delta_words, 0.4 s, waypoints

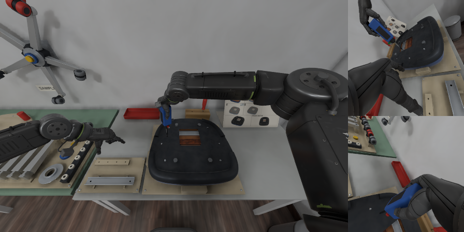R -44 350 402, 0 100 -1, -53 1 85, 37, tips 15 13 104, 18 62 105, 3 62 105, -11 61 102, -23 58 92. L -266 432 279, 0 100 0, -85 0 -53, 61, tips 12 10 103, 13 -89 104, 5 -36 62, -8 -34 56, -18 -33 50. Base. Head 0 42. Camera 1443, 0 67 74, 100 0 0

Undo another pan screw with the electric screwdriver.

R right 8 down 1 away 94 cw 3 close 15t500524495i499488497m499493498r500497499l500500500 L near 1 close 1t500500500i500500501m500500500r500500500l500500500 B500500500
